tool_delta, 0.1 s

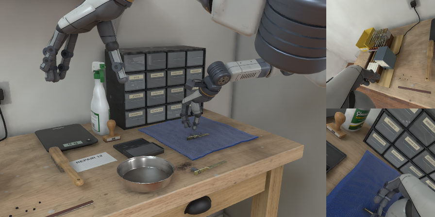R 101 352 994, 0 100 -1, -58 1 81, 18, tips 15 31 124, 23 63 125, 6 64 125, -10 40 66, -22 39 60. L -126 92 517, 0 100 0, 98 0 -21, 96, tips 15 12 123, 21 -106 124, 4 -106 125, -13 -107 122, -28 -104 102. Camera 414, 0 28 96, 100 -1 0

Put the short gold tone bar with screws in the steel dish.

R501500519500500499501t500499500i500500500m500500501r500500501l500500500 L500500500
